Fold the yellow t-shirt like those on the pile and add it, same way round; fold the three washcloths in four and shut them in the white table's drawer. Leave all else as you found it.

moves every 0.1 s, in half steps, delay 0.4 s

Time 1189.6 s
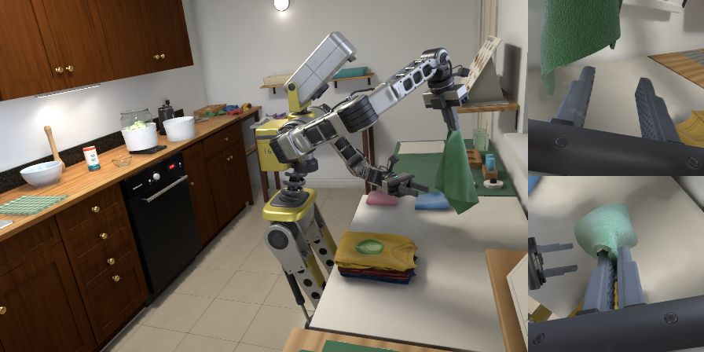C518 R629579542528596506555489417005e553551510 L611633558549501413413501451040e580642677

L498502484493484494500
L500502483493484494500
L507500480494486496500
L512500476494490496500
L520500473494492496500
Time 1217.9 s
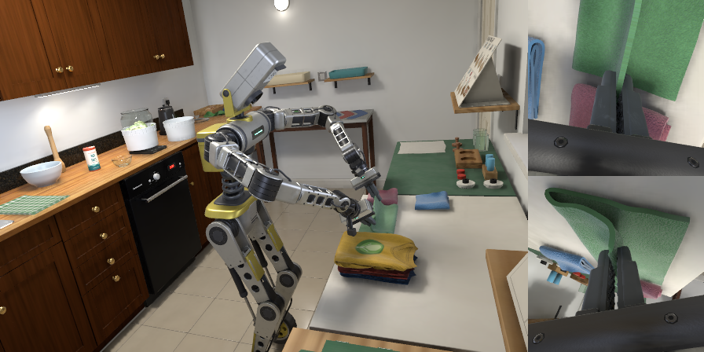C518 R573666579559567546419550531005e485596522 L592666626539585465420550532002e556587708

R484508502491504486500 L483508506494500485500
R489506498491504488500 L489506504495500487500
R493504498494502489500 L493502503496500489500
R497502499496502495500e482524503
hold
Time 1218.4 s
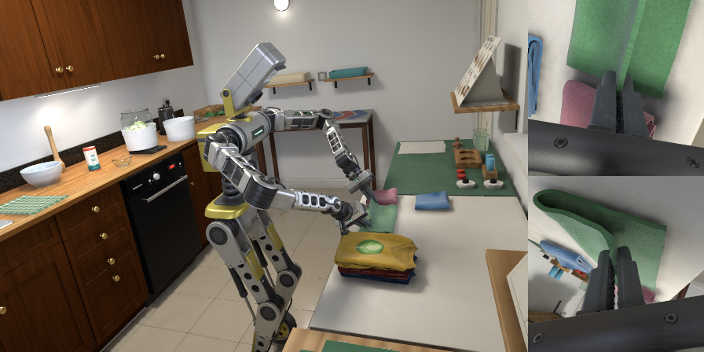C518 R569668580565563542424558529005e479603520 L588668627546580461424558529002e553592713

hold
hold
hold
R503498497500500500511 L506496498500500500513
R507494495500500500521 L509494496502500499523
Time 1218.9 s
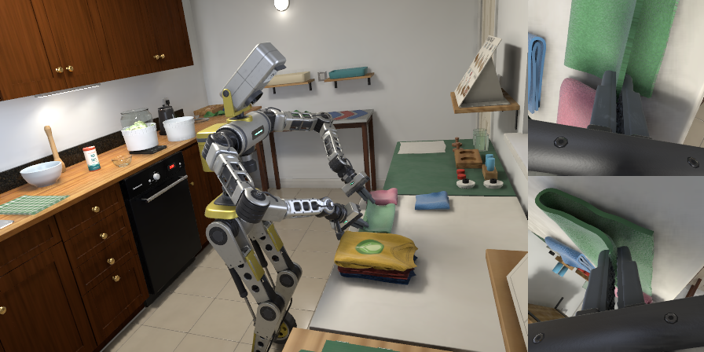C518 R567669580571560537430566528005e473611521 L586669628553574458430566527002e551596715

R507492497e500500500 L507492497
R504492500e496506501 L502494499
R491496505e487512500 L493494503
R482494509e480514499 L481496507
R475496512e472522500 L474496510
R471492515e470524501 L470494511
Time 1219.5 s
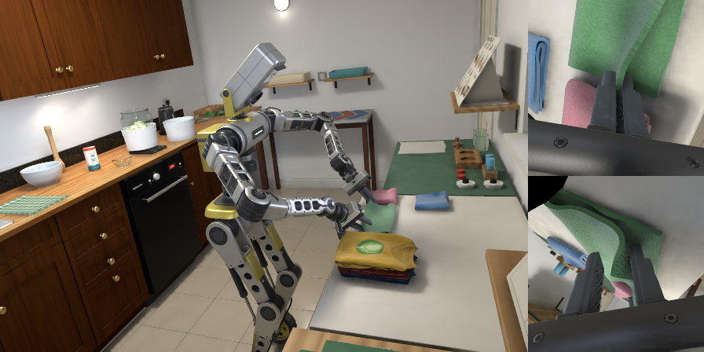C518 R568668580571560537430566528026e473610521 L587668628553574459430565528002e552595715

R470490516e472516500 L468490512e495492515
R471482513e477506496 L470482511
R475472514e479504495 L474472510
R479464512e482504496 L478464508
R486454508e489494493 L485452506
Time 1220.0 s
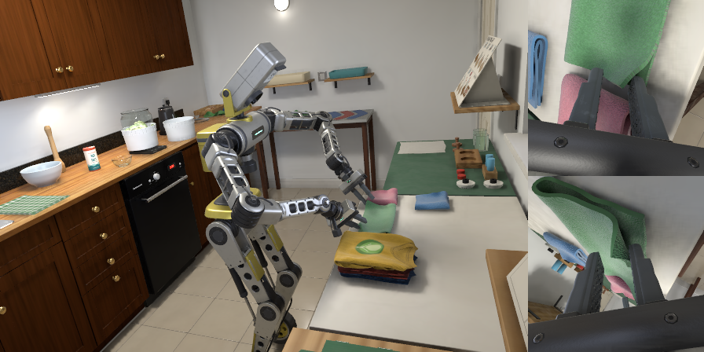C518 R563666582571560537430566528026e468615521 L582666630553574459430566528025e551595718

R491450505e496486491 L490450502
R495466504 L496468501
R498490501 L500490500
hold
hold
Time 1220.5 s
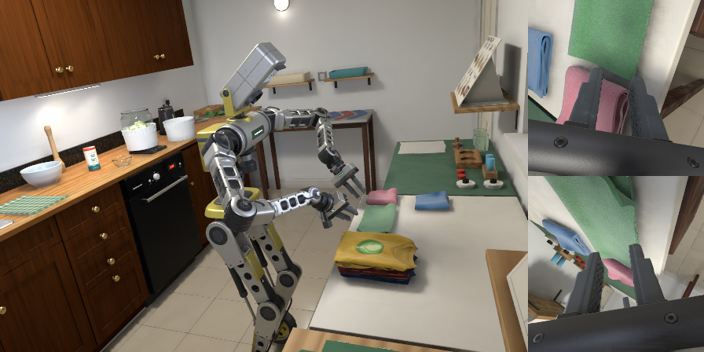C518 R557658586571560537430566528026e463616520 L575658633553574459430566528025e549590722

R500500500 L500500500 B501500500
B510500500
B523500500
B534500500
B533500501
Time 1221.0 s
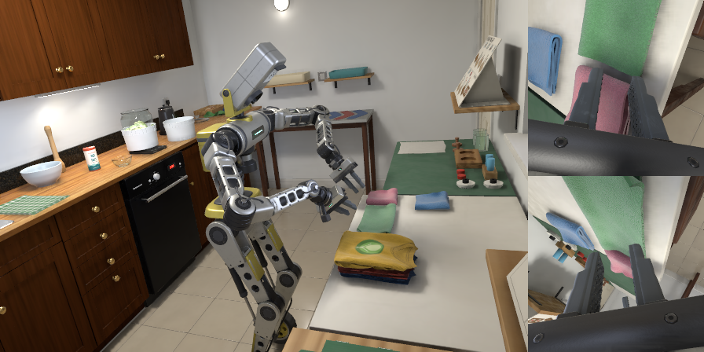C518 R556654586571560537430566528026e463614519 L575654633553574459430566528025e549588723

B522500501
hold
hold
hold
hold
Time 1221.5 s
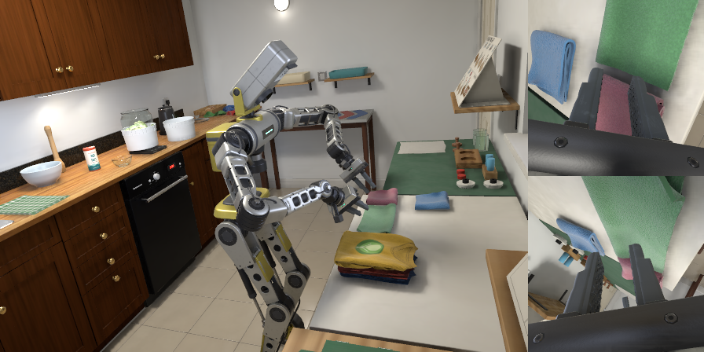C518 R566654582571560537430566528026e474614515 L585654629553574459430566528025e560588719

hold
hold
R497496497498498501500 L499498498501498502500
R495494493497498503500 L499498496501496502500
R495492491497498503500 L499496496499494503500
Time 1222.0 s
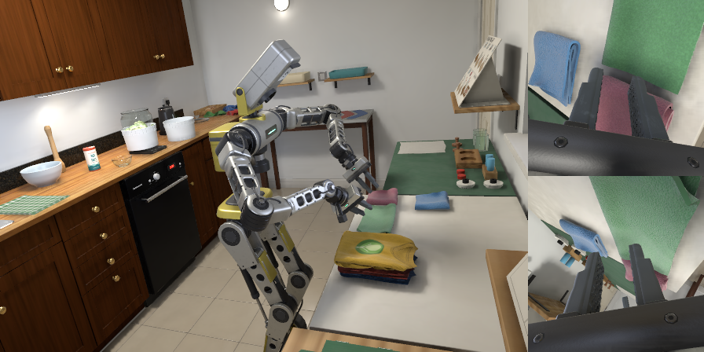C518 R570654581571560537430566528026e476614514 L588654628553574459430566528025e562588718

R495492491497498503500 L499496496500494504500
R494490489497496503500 L498496494502492506500
R491490488496496506500 L498496494502492506500
R491488486496496506500 L497496493500492506500
R491486486494496507500 L497496493500490506500
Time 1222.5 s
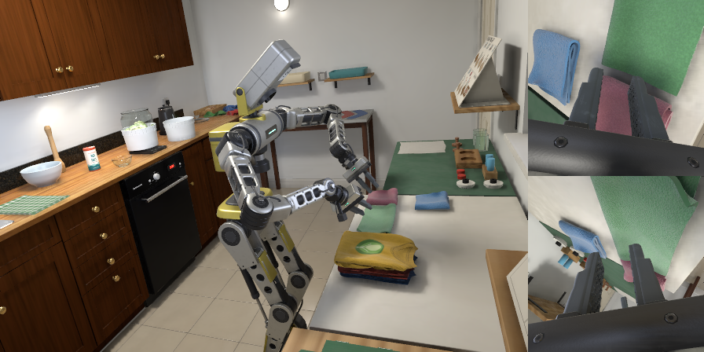C518 R569653580569562537428565526026e476612513 L588653627553575461428565526025e562588717

R491486482494494507500 L496496491500488506500
R489484481494494507500 L498496488501486508500
R487482477492494507500 L498496488501484508500
R485480476491492510500 L495494487502484510500
R484478474490492512500 L494494485502482512500
